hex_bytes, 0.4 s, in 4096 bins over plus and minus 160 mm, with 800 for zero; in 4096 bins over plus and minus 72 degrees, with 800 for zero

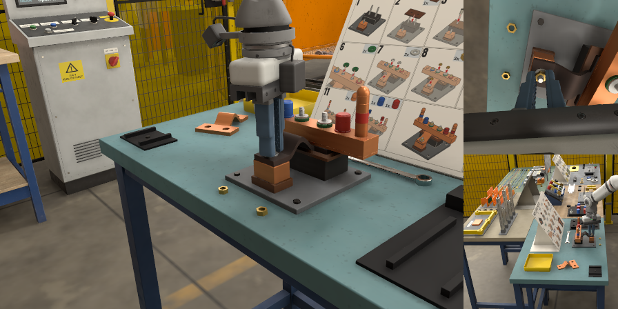R 41 201 543, 1 100 0, 56 0 83, 12. Base. Camera 1120, -2 36 93, 100 6 0

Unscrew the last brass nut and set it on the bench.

8007FE7FC8067FF2A6FFD800800800
